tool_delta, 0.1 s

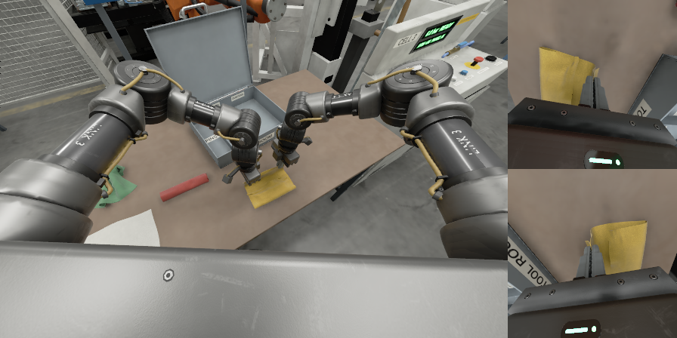R 111 613 403, -6 100 3, 51 6 -86, 2. L -23 611 330, 0 100 7, -51 -6 86, 2. Base. Head 2 58. Camera 1493, 0 85 53, 100 0 0

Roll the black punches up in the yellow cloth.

R499518488503498500498 L500480488496499500498 B500500500 E501500
